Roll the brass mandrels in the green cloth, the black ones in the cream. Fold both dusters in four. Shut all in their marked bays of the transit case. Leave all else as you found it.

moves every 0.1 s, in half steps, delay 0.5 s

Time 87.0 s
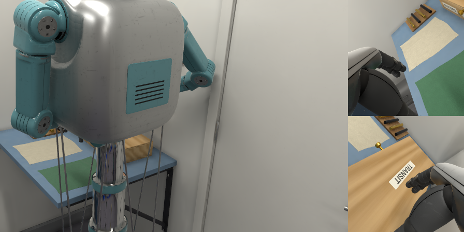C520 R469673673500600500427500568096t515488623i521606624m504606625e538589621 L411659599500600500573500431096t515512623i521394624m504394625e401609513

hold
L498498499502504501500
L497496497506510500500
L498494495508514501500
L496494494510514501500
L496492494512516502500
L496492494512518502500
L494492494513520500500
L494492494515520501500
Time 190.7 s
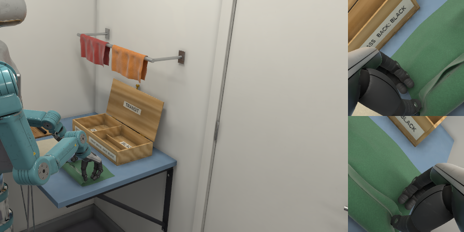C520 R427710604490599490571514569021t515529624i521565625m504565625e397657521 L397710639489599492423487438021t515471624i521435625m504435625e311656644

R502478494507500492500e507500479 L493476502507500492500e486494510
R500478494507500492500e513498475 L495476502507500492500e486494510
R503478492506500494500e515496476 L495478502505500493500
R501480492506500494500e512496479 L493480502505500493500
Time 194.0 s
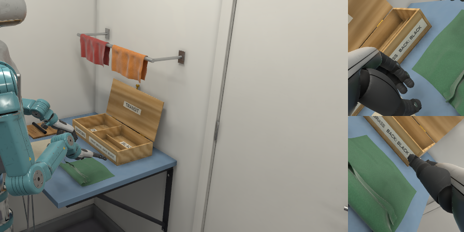C520 R422703602506599510561489578030t555603575i527643597m504654602e397657506 L392697648504600501411504455021t515471624i521435625m504435625e298647657

R471518498509486493500 L486496521501522496500
R471518498511488493500 L484498520501522496500
R472520496510488495500 L486498521501520496500
R473518497510488495500 L487498519499520497500
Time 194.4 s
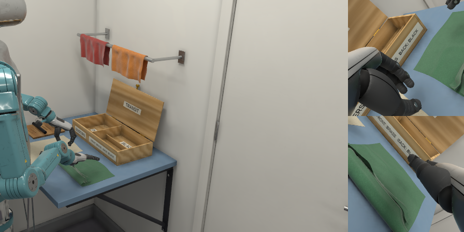C520 R416706601508598518553480583030t555603575i527643597m504654602e394657500 L389696653507600500405507470021t515471624i521435625m504435625e293639665

R475518498510488495500 L487496519499520497500
R477516498508488494500 L487496519501520496500
R477516498508488496500 L490498518501518496500
R477514498508490496500 L490498516501516498500
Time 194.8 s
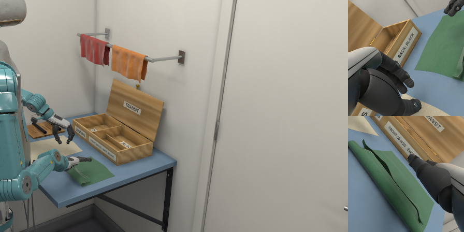C520 R410710601511596526543472586030t555603575i527643597m504654602e391657497 L386695657510599500401510487021t515471624i521435625m504435625e290630673

R479514499508490496500 L491498514501516498500
R484512498506492496500 L491498514501514498500
R486510497505494498500 L492498512501512498500
R492506499503496499500 L495500507
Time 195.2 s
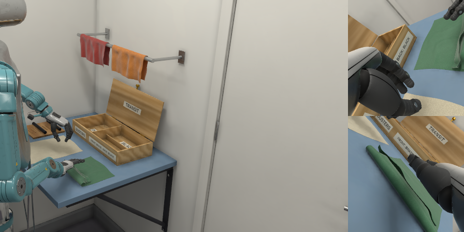C520 R405714601512593534534464587030t555603575i527643597m504654602e387657494 L383694661513599499401513502021t515471624i521435625m504435625e290621679

hold
R500500500 L500500500
hold
hold
